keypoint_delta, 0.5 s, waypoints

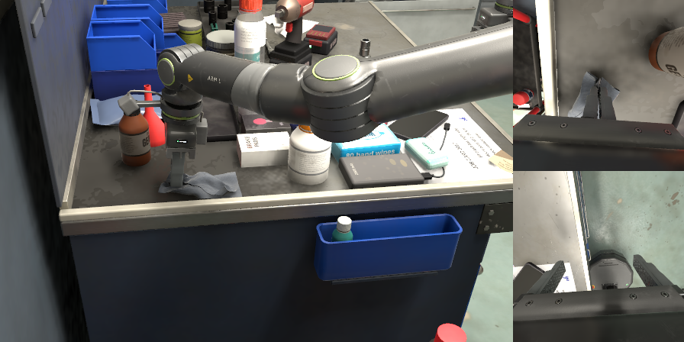R 548 504 1228, 0 100 0, 99 0 15, 110. L -126 579 856, -10 99 -2, -16 0 99, 3. Camera 1496, 1 55 84, 100 -3 0

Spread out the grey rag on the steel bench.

R500500500500500500500500500 L500500500496499515501499483
